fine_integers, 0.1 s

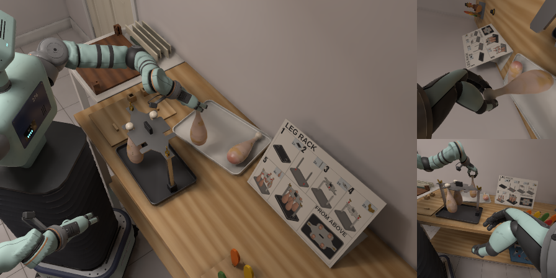R 342 -276 250, -33 50 -80, 84 55 0, 46, tips 12 10 105, 18 68 105, 4 69 105. L 572 233 254, 22 57 -79, -93 36 -1, 21, tips 14 -23 104, 18 -57 105, 3 -56 105. Base. Camera 815 -722 1262, -13 62 -77, 98 20 0
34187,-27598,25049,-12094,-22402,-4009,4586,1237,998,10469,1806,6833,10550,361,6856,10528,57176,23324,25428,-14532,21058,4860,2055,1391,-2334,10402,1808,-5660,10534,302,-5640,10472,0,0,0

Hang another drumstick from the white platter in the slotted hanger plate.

34170,-27617,25052,-12097,-22404,-4018,4581,1264,938,10461,1812,6848,10550,366,6863,10523,55364,20128,25394,-12298,22333,4049,560,1390,-4433,9702,1713,-4241,10088,356,-4928,10219,2,13,-3
